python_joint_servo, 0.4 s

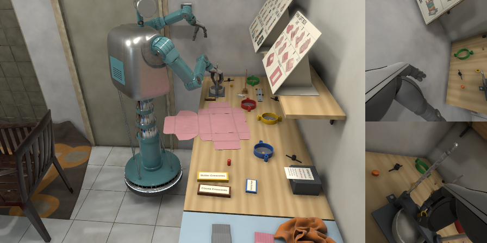R joints 33 13 -38 91 -9 -90 64, 536 -172 78, 3 -3 -100, 87 -50 4, 9, tips 15 33 124, 21 58 125, 3 57 125. L joints 91 15 -67 90 51 -98 64, 552 37 371, 0 0 -100, -100 0 0, 96, tips 15 12 123, 21 -106 124, 4 -106 125. Torso joints 372. Base. Camera -853 -1611 988, 50 69 -53, 79 -61 -5
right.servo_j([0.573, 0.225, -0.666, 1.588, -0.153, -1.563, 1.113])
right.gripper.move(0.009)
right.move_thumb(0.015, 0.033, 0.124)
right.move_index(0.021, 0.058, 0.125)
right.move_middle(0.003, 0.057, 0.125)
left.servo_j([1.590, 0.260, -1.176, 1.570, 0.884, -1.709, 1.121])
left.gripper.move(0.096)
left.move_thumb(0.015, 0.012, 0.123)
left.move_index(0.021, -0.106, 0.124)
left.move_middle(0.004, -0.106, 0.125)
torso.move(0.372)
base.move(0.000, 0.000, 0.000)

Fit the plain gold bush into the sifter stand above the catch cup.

right.servo_j([0.568, 0.223, -0.668, 1.575, -0.157, -1.548, 1.118])
right.gripper.move(0.000)
right.move_thumb(0.016, 0.046, 0.120)
right.move_index(0.020, 0.050, 0.122)
right.move_middle(0.004, 0.052, 0.123)
